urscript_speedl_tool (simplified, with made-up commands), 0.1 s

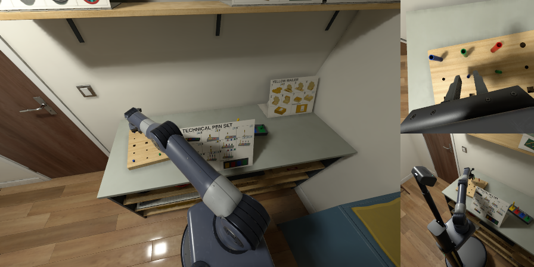R -388 688 610, -14 93 33, 91 0 40, 30. Base. Head -9 49. Camera 1598, 0 76 65, 100 0 0

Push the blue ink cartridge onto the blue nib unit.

speedl(in_tool([-0.035, -0.001, 0.085, 0.00, 0.00, 0.00]), a=5)
rq_move(186)
set_base([0.000, 0.000, 0.00])
set_head([0.00, 0.00])
